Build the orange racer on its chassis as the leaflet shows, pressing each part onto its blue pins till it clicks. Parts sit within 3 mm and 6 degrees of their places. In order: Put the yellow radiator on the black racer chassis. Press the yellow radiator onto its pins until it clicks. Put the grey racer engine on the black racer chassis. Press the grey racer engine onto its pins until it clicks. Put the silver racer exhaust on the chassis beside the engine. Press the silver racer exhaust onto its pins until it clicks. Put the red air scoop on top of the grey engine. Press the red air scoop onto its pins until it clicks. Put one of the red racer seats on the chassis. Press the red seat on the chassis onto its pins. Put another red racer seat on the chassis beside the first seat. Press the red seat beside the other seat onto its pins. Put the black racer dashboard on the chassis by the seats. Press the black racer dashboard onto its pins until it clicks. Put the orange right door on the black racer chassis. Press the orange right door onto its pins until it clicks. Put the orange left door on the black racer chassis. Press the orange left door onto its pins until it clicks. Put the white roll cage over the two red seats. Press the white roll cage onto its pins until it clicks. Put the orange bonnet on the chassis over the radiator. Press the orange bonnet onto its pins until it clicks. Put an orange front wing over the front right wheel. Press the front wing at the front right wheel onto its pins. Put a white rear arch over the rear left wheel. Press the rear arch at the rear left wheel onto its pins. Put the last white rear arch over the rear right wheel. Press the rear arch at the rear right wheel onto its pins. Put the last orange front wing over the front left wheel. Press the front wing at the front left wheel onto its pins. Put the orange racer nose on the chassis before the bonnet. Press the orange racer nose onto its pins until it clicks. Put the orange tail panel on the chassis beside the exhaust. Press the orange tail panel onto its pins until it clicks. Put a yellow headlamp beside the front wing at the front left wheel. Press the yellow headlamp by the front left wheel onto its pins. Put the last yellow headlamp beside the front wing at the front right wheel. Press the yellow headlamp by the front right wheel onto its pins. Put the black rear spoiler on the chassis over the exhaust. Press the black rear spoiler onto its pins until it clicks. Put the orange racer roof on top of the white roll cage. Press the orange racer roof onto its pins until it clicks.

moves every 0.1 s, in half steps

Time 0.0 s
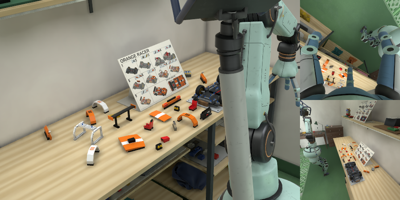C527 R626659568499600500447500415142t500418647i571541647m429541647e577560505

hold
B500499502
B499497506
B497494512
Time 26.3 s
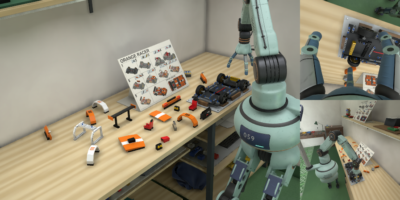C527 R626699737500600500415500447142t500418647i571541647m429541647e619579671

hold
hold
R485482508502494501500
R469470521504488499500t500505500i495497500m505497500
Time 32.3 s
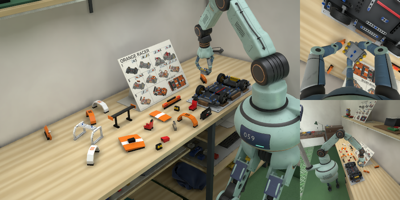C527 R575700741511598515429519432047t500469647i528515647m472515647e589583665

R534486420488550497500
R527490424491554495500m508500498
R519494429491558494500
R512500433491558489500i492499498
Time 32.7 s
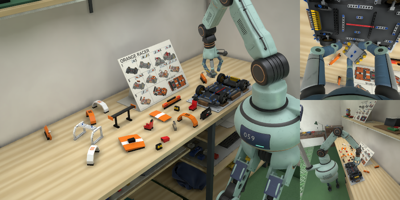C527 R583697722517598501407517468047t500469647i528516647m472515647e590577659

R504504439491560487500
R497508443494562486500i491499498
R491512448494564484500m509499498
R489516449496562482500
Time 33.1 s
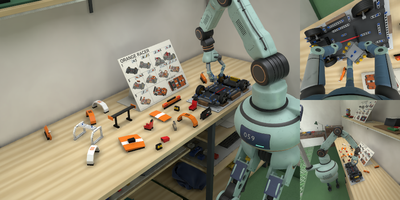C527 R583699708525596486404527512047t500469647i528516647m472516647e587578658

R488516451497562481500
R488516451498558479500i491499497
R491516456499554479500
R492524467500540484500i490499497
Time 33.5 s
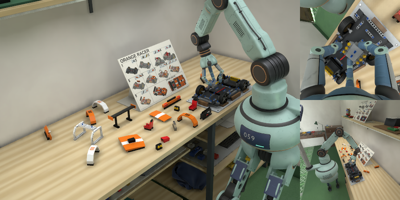C527 R580702698531591473424541550047t500469647i528516646m472516647e583581659

R495536482499524489500m510499498
R498530493499512496500
R501514498
R501502498500500500500
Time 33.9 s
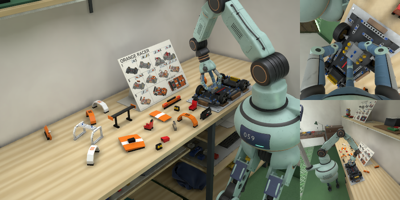C527 R580708695532589469433545559047t500469647i527516646m472516647e580585661

R500500500
Rm511498497
hold
R500502500502500501500
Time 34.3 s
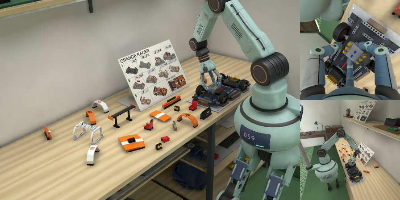C527 R580708695532589469432545559047t500469647i527516646m472516647e580585661

R498506499504500501500i490498498
R496508499506500500500m512498497
R498510499i489498498
R501512498
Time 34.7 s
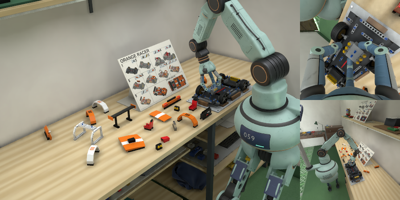C527 R579709695532590472433543560047t500469647i528516647m473516647e579585661

R500512500
R500510500
Rm512498496
Ri488498497
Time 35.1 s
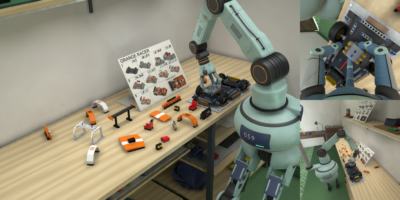C527 R579712695532590472433543560047t500469647i528516647m473516647e579586662

hold
Ri488498496
Rt500492500i495503497m504503498
Ri497503497m502504498
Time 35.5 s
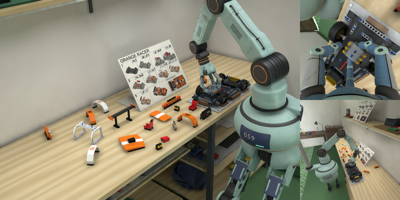C527 R579711695532590472433543560049t500467647i528516647m472516646e579586662

Rt500493500i498504498m501505498
Ri499503499m501504499
Ri500502499m500503499
Ri501502500m499502500
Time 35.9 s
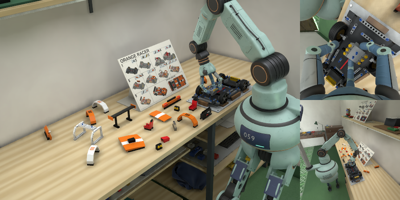C527 R579711695532590472433543560057t500461647i529520645m471520645e579586662

Ri502501500m498501500
Ri502501501m498501501
Ri503500501m497500501
Ri504499501m497499501
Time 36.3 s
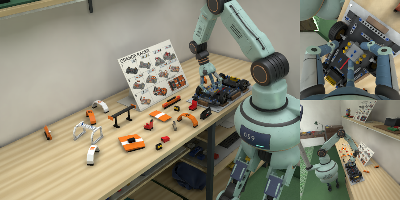C527 R579711695532590472433543560061t500461647i531521646m469521646e579586662

Ri503499501m497498501
R500494500
R500478500
R500470500501500502500
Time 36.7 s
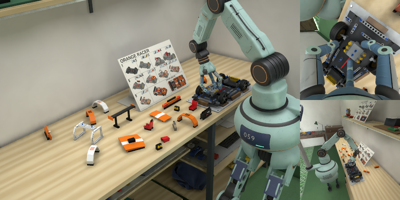C527 R579709695532590472433543560063t500461647i534520647m466520647e580585661

R500482500506500508500
R498496501509500511500t500510500i492495500m508496500
R497502503509500511500t500512500i490494500m510494500
R497502503511502511500t500512500i490494500m511494500
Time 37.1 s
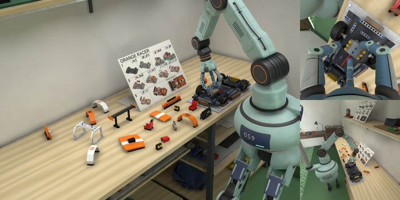C527 R579707695526594477430534562050t500468647i529517647m471517647e582581658

R498502501511502513500t500512500i490494500m511494500
R498500501511500513500t500512500i490494500m511494500
R498500501511500513500t500511500i489494500m511494500
R499500502511500513500t500506500i495497500m505497500
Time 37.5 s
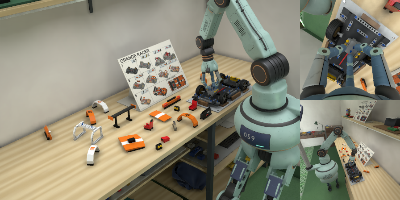C527 R578708696516598485428522565022t500483647i517510647m484510647e585577655

R499502502511500511500t500503500i495497500m504497500
R498502501511500511500t500505498i494496497m506496497
R496502501511502513500t500501500i498498500m502499500
R498502501511502513500
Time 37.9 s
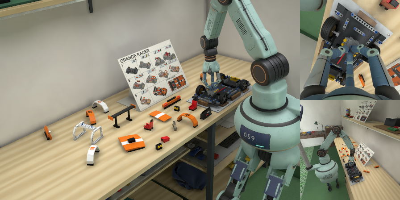C527 R577708696507600494427509567009t500488646i511506646m489506646e587574652

R499500502511500511500i501501501
R499500502508500508500
hold
R499500502501500502500
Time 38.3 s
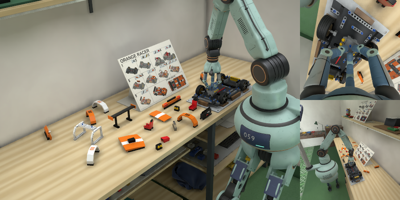C527 R577708697501600500426501568012t500486647i512507647m488507647e589572651

hold
hold
R501504498
R501512498
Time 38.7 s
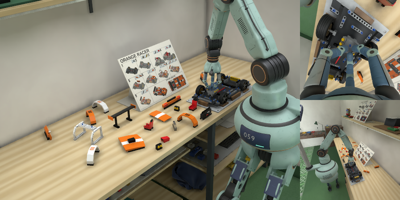C527 R577708697500600500426500568012t500486647i512507647m488507647e589572651

R500520500500502500500
R500522500
R500526500
R498528499
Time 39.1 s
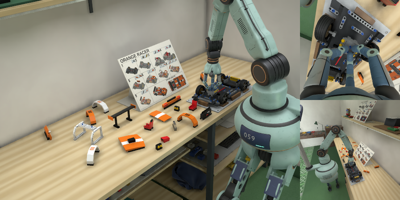C527 R577710697500600500427500568010t500487646i511507646m489507646e588573652

R498532501499500502500t500498501
Rm498501502
R499532502t500500501i500499500m501499500
Rt500504499i494496497m506496497
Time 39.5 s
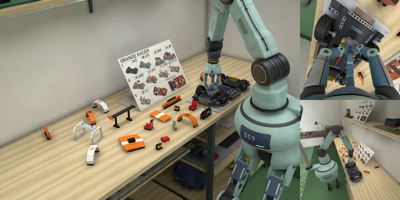C527 R577710697500600500427499568009t500487645i511506645m490506645e589574652

Rt500510496i487493493m513493493
R498532501t500507498i490494495m510494495
hold
Rm507497497
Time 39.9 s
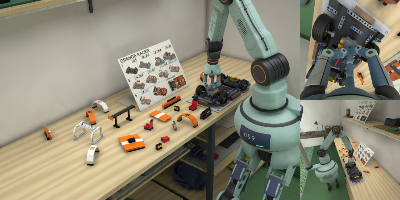C527 R577711697499600501427499568000t500495641i506503642m494503642e588574653

Rt500501500i492496497m508496497
Rt500502500i491496496m509495496
Ri492496496m508496496
R499500502t500501500i493497497m508496497
R500494500499500498500t500496502i499500500m502500500
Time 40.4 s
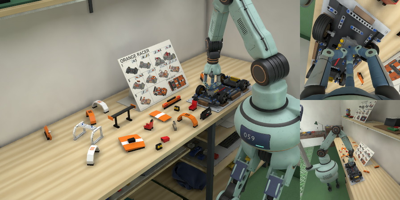C527 R577711698500600500427500568000t500495642i506502642m494502643e588574653

R500484494t500489504i506505503m493505503
R496464484500502500500t500486505i510507504m489507504
R483458471500508500500t500485503i513509503m487509503
R462476448498514499500t500490502i510506502m490506502
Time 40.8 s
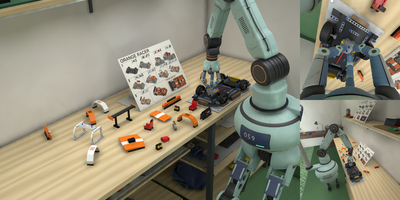C527 R574704693500600500430500571023t500480646i517510646m483510646e589570646

R443496427498518499500
R435506412500522500500
R434506407500524500500
R432504407500524500500
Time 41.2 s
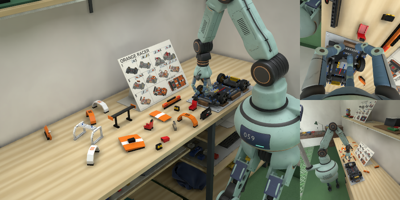C527 R560705673501600500443501582031t500476647i520512646m480512647e583568635

R432506407499524502500
R429506404499524502500
R431506404498524501500
R430504406498524501500
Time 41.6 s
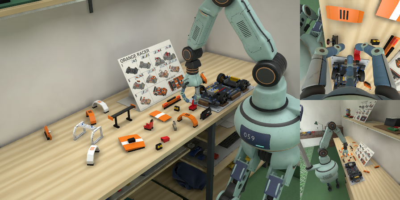C527 R545706652501600500459500591031t500476647i520512646m479512647e577568622

R430504406498524501500
R430506406498524501500
R432506409499524502500
R434504414499522502500
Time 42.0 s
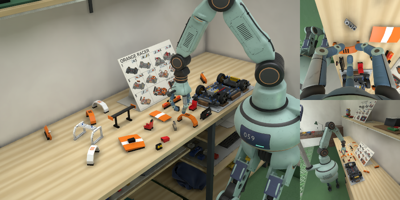C527 R530707632501600500476500597031t500476647i520512646m479512647e571570612

R444510425498518501500
R464522451498514501500
R480526474
R492516492
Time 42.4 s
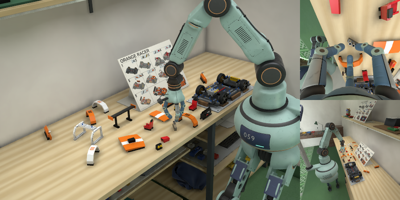C527 R523712622501600500484500599031t500476647i520512646m479512647e566574607

hold
hold
R500520500500502500500
R498540499500504500500t500506500i496498500m505497500
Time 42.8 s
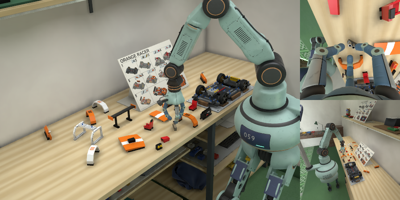C527 R523715622501600499485501599031t500476647i520512646m480512647e564575607

R498548499
R500540500t500506500i496498500m505497500
R501524498t500506500i496497500m505497500
Rt500506500i496497500m505497500
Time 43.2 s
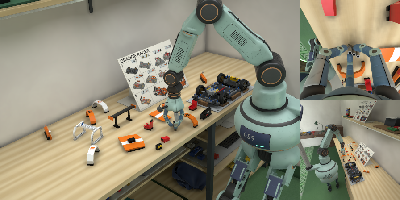C527 R522722622501600499485501599017t500485647i516509647m486508647e558581608

Rt500506500i496497500m505497500
Rt500505500i495498500m505497500
Ri495498500
Rt500502499i499500499m502499499
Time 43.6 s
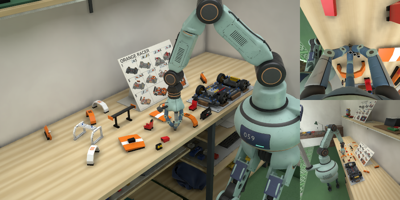C527 R522722622500600499485501599009t500489648i512507647m489506648e558581608

Rt500505497i495497497m506497496
Rt500506496i494496496m508496495
Rt500506497
R500496500i493496496m507495496
